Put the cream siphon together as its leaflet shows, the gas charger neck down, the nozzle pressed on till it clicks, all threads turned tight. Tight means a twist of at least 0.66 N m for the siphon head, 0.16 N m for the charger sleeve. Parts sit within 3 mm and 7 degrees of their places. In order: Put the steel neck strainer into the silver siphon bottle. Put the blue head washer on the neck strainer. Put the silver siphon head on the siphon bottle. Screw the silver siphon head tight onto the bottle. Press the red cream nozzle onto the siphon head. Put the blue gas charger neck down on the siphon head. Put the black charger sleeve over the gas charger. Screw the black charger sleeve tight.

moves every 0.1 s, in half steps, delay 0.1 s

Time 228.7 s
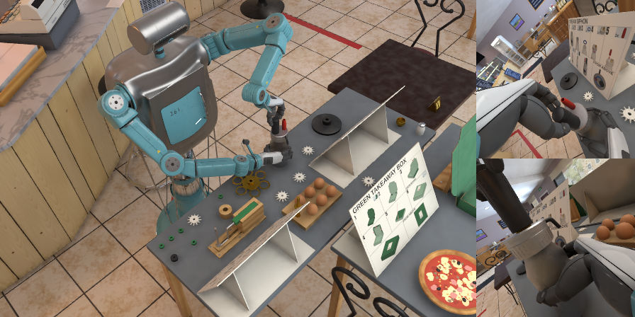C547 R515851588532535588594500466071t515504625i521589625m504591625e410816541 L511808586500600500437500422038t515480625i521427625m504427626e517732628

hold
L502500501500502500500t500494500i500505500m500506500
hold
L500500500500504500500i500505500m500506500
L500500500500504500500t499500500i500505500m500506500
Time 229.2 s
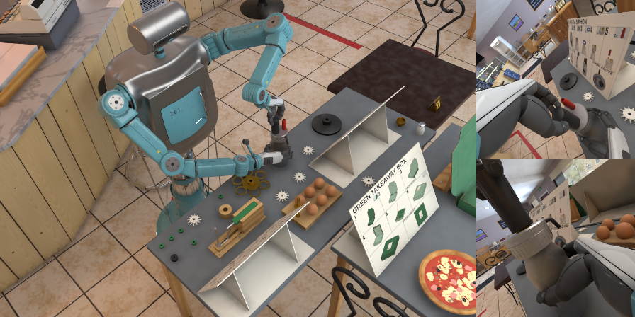C547 R515851588532535588594500466071t515504625i521589625m504591625e410816541 L512808586500600500436500423029t516476625i521431625m504432626e517732628

L500500500500504500500i500505500m500506500
L500500500500506500500t500499500i500501500m500501500
L500500500500510500500t500491498i500503499m500501499
L500500500500518500500t501485497i500506498m500502498
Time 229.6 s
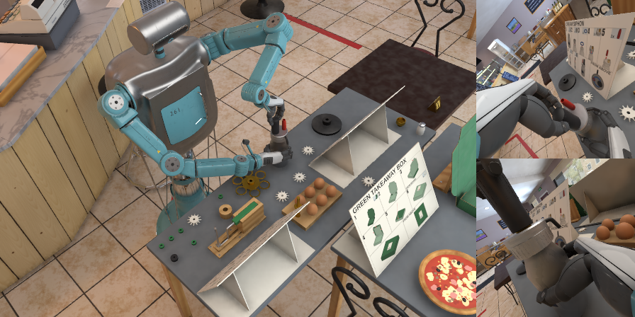C547 R515851588532535588594500466071t515504625i521589625m504591625e410816541 L512808586500600500433500426027t516477625i521433626m504436626e517732629

L500500500500532500500t501482495i499510497m500505497
L500500500500550500500
L502500501500574500500i499511497m501506498e506490540
L502500501500596500500t500484496
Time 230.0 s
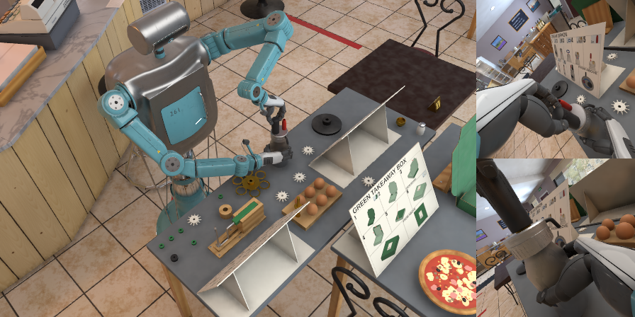C547 R515851588532535588594500466071t515504625i521589625m504591625e410816541 L512808586499600500415500447024t516473624i521433625m503436625e518732631

L499500502500608500500e512496585
L499500502499610502500e518526610
L500500500499610502500
L500500500497610501500e509570638
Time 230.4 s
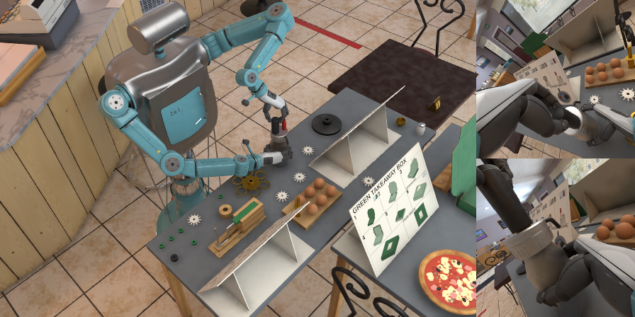C547 R515851588532535588594500466071t515504625i521589625m504591625e410816541 L512808586499600501402499520024t516474624i521434625m504436625e520732647

L499500502497612501500
L501500503497610501500
L499500502500602500500
L500502500499594502500
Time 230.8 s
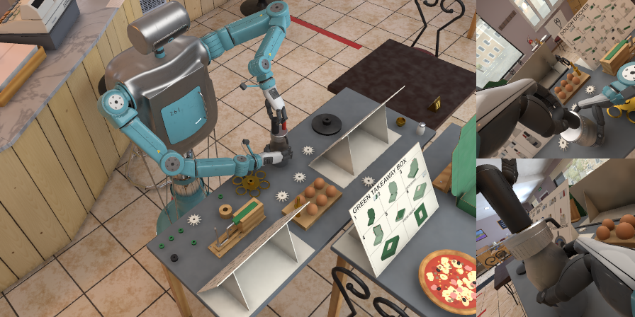C547 R515851588532535588594500466071t515504625i521589625m504591625e410816541 L511808587500600501445499583024t516474624i521434625m504436625e520745674

L500502500499588502500
L502502501499584502500
L502500501499582502500e504516495
L503500499499586502500e513524482
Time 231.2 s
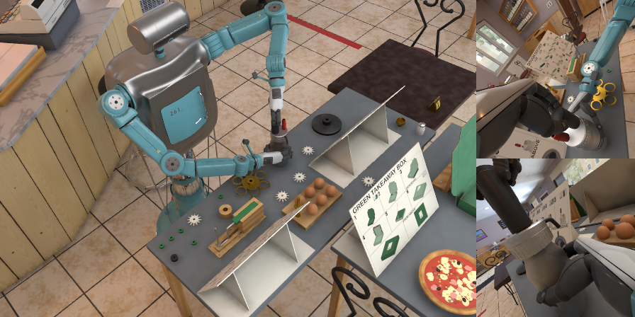C547 R515851588533535588594500465071t515504625i521589625m504591625e410816541 L511808587500600501503499600024t516474624i521434625m504436625e517749681

L500502500499592502500e520524465
L500502500500600500500
L500500500500606500500
L500500500500610500500
